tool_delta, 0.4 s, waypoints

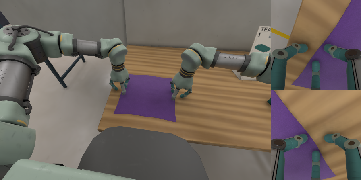R 225 462 367, 0 100 0, 36 0 -93, 42, tips 0 -29 147, 25 15 146, -25 14 146. L -79 461 411, 0 100 0, 63 0 78, 42, tips 0 29 147, 25 -14 147, -25 -15 147. Base. Head 9 49. Camera 1277, 0 75 66, 100 0 0

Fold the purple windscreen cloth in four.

R499498502500500500489t500507500i495497500m505497500 L499501502500500500488t500493500i494504500m505504500 B500500500 E501500
